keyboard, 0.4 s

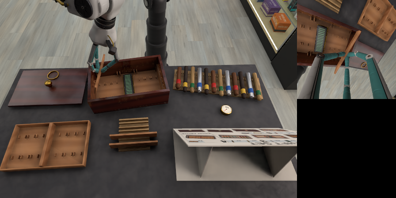R -200 521 463, -31 95 -5, -95 -31 7, 3, tips 0 -11 199, 6 4 198, -3 4 199. Base. Camera 1541, -2 85 53, 100 2 0

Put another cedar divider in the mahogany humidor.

> a8 f40 q2 j3 x3
